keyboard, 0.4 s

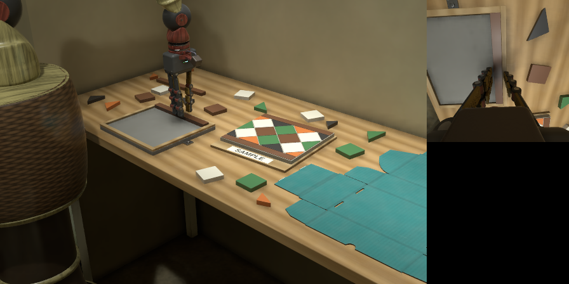R -122 661 1629, 0 100 1, 74 0 67, 29. Base. Camera 709, -2 43 90, 100 5 0

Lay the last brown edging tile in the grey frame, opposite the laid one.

> a3 r32 w57 z4
